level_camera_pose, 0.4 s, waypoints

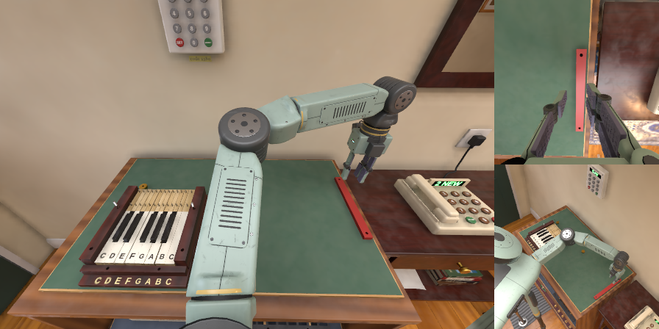R 330 403 440, -1 100 -1, 100 1 -1, 34. Base. Camera 516, 0 64 77, 100 0 0
R582601360499600499600501499034 B500500500

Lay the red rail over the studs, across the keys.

R585605361500600500600500499034
